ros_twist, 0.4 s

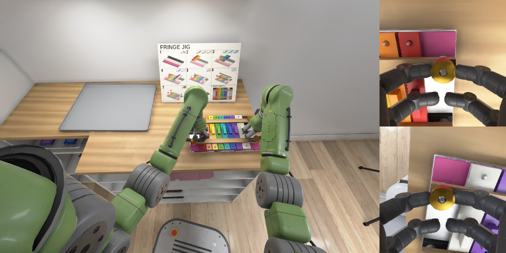R 573 -176 34, 0 0 -100, -46 89 0, 21, tips 18 -19 131, 18 18 131, -18 11 128, -18 -11 128. L 499 93 35, 0 0 -100, -23 97 0, 21, tips 18 19 131, 18 -18 131, -18 -11 128, -18 10 128. Base. Camera 105 17 669, 58 14 -81, 24 -97 0

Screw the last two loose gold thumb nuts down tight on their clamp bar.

right_twist: {linear: {x: -0.002, y: -0.037, z: 0.001}, angular: {x: 0.00, y: 0.01, z: -2.06}}
right_gripper: {position: 0.006}
right_thumb: {thumb_x: 0.000, thumb_y: 0.009, thumb_z: -0.005}
right_index: {index_x: 0.000, index_y: -0.013, index_z: -0.007}
right_middle: {middle_x: 0.000, middle_y: -0.014, middle_z: -0.005}
right_ring: {ring_x: 0.000, ring_y: 0.009, ring_z: -0.006}
left_twist: {linear: {x: -0.008, y: -0.033, z: 0.001}, angular: {x: 0.01, y: 0.01, z: -1.99}}
left_gripper: {position: 0.006}
left_thumb: {thumb_x: 0.000, thumb_y: -0.007, thumb_z: -0.003}
left_index: {index_x: 0.000, index_y: 0.009, index_z: -0.006}
left_middle: {middle_x: 0.000, middle_y: 0.009, middle_z: -0.007}
left_ring: {ring_x: 0.000, ring_y: -0.009, ring_z: -0.007}
cmd_vel: {linear: {x: 0.000, y: 0.000}, angular: {z: 0.000}}
